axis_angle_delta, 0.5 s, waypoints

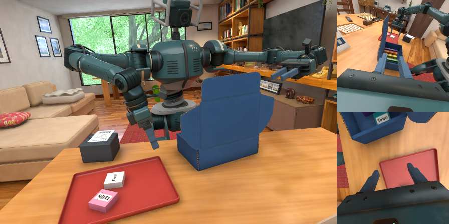R 481 -263 114, 2 26 -97, 100 -4 1, 78. L 469 247 266, 7 -95 -30, -100 -7 1, 32. Base. Camera 1052 -361 377, -92 26 -29, 29 95 -7

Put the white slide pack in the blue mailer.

right position: 2.7 -13.5 -1.4; rotation: -0.01 0.02 -1.00 10.1
left position: 0.0 0.0 0.0
base: 0.0 0.0 0.0
